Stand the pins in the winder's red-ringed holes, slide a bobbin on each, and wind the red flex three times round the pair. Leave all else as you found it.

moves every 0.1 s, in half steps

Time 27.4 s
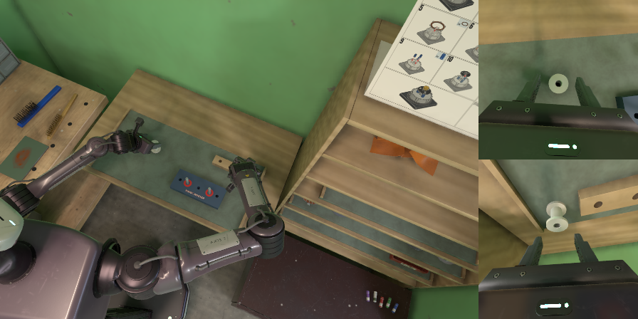C565 R540799379531583546417500556056e534694288 L435798406532581549583500444062e348749321

hold
hold
hold
R502518504
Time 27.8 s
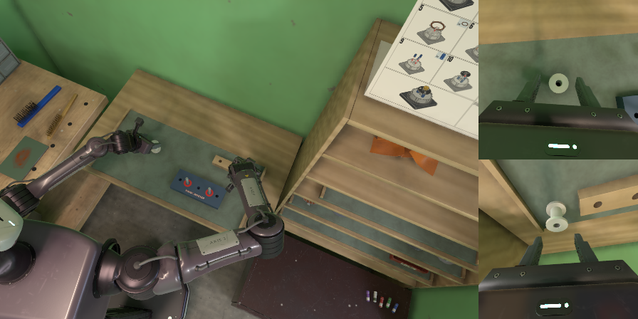C565 R540799380531583546417500556056e534694288 L435798406532581549583500444062e348749321

R505538509
R507550511
R507548511500500500478
R503540505
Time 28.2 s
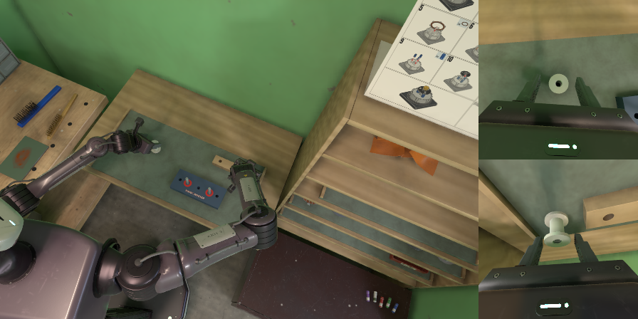C565 R542810382531583546417500556056e531699294 L435798406532581549583500444062e348749321

R500528500
R498514496
hold
hold
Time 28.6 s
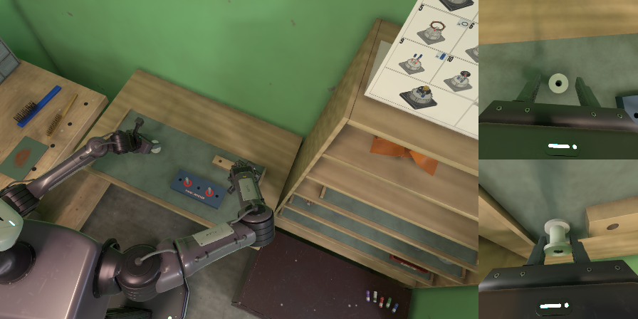C565 R542813382531583546417500556040e529702296 L435798405532581549583500444062e348749321

hold
hold
R498498499500500500490
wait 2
R494474495 L502518504
R486446492 L507540508
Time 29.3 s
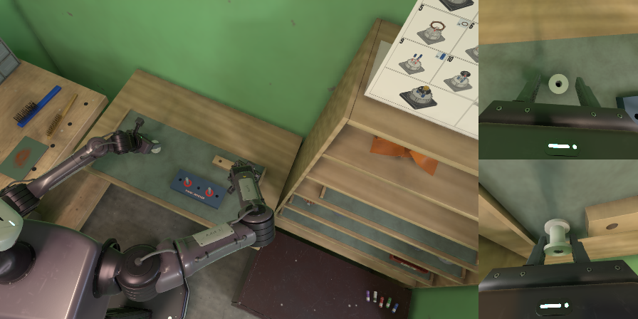C565 R541812382531583546417500556040e530701295 L436800406532581549583500444062e349749322

R480424489 L508550509
R474414484500498500500 L508550509500500500472
R459416475500496500500e518464461 L503542505
R441428465500492500500 L500530500
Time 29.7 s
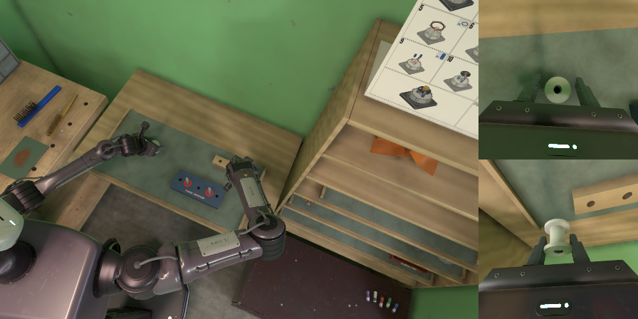C565 R536795379530583547416500555039e534693285 L438811408532581548583500444055e353748324

R422452456500488500500 L498514499
R410476449500486500500
R403492445500484500500
R402496447500484500500 L497502498500500500491
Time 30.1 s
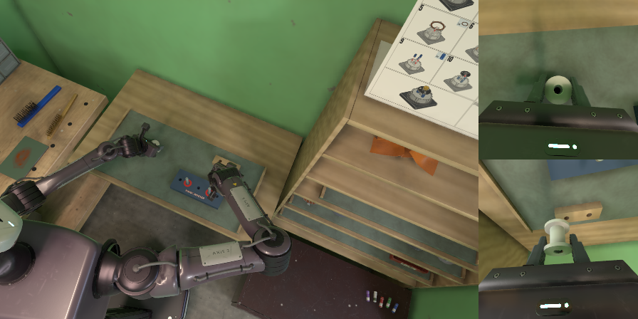C565 R517788368526583550411500546039e536691277 L438813409532581549583500444039e354747324

R406498448500484500500
R413500451500486500500
R437512463500490500500
R465522480500494500500e495502519
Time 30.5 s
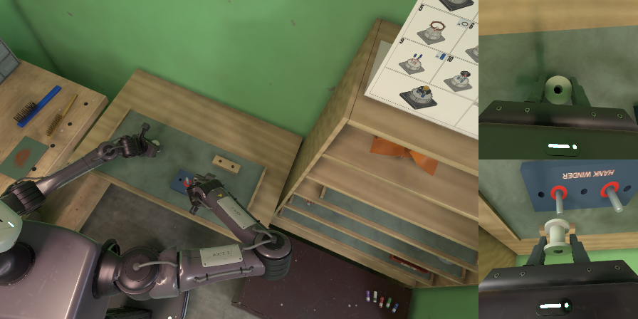C565 R501788359521583552407500537039e537692276 L438813409532581549583500444039e354747324

R485518493e498500519
hold
hold
hold
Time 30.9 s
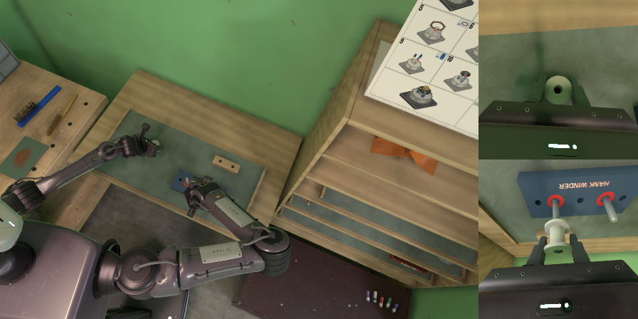C565 R498791358520583552407500536039e536692278 L438813409532581549583500444039e354748324

R500502497
R501506496
R500510497
R497512498
